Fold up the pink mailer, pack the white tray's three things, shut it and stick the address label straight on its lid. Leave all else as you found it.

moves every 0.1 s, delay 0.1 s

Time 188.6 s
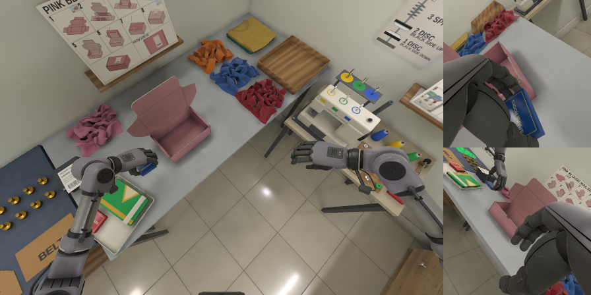C569 R570651292471595510409469529046t515516625i523578625m505578625r486578622l465578609e632607206 L424683301504600502425505433064t515495624i524417625m505416625r486416621l465421609e406644207 E500569

L533502538501500501500
L536503538
L536503537
L535503537
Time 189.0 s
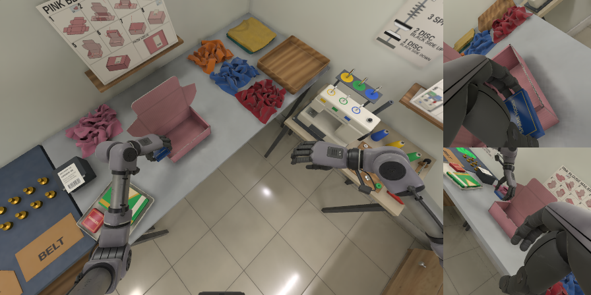C569 R570651292471595510409469529046t515516625i523578625m505578625r486578622l465578609e632607206 L438684317504600503426505433064t515495624i524417625m505416625r486416621l465421609e429650225 E500569

L535503538
L533503535
L520501521
L507500507
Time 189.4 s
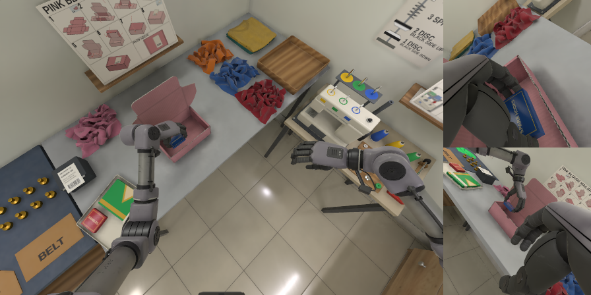C569 R570651292471595510409469529046t515516625i523578625m505578625r486578622l465578609e632607206 L452685332504600503426505433064t515495624i524417625m505416625r486416621l465421609e443647238 E500569

hold
hold
L499522499
L498544499
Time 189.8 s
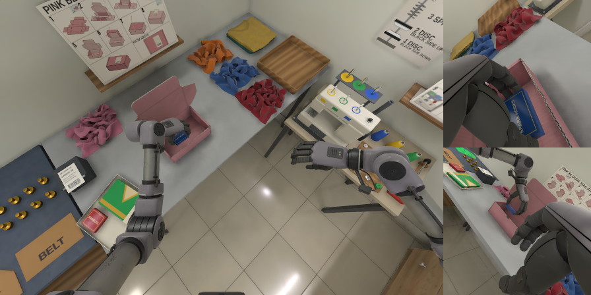C569 R570651292471595510409469529046t515516625i523578625m505578625r486578622l465578609e632607206 L453686333503600503426505433064t515495624i524417625m505416625r486416621l465421609e443647238 E500569

L499552498
L499545499
L500529500
L499516500
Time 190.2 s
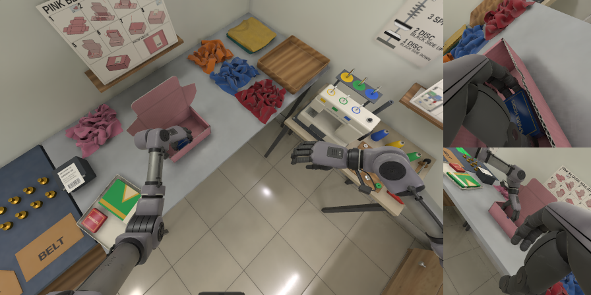C569 R570651292471595510409469529046t515516625i523578625m505578625r486578622l465578609e632607206 L452706332504600503426504433064t515495624i524417625m505416625r486416621l465421609e443647238 E500569

L500510500
L500509500500499500500t500481499i500509500m500505500r500503500
L500506500t500494500i500503500m500502500r500501500
Lt499500500i500499500m500499500r500499500
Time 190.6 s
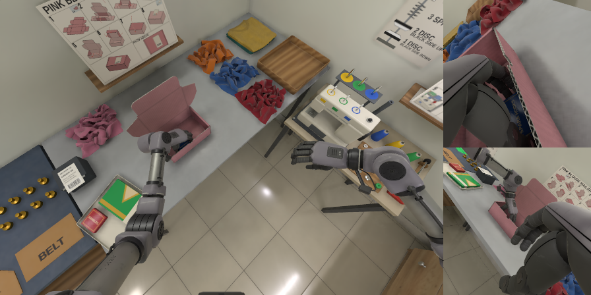C569 R570651292471595510409469529046t515516625i523578625m505578625r486578622l465578609e632607206 L452710333503600503427505432064t515495624i524416625m505415625r486416621l465421609e443646239 E500569

Lt499500500l500499500
Lt499500500i500499500m500499500r500499500l500498500
Lt500501500m500499500r500499500
Lt499503500i500498500m500497500r500497500l499496500
Lt499507500i501492500m500492500r499492500l498492500
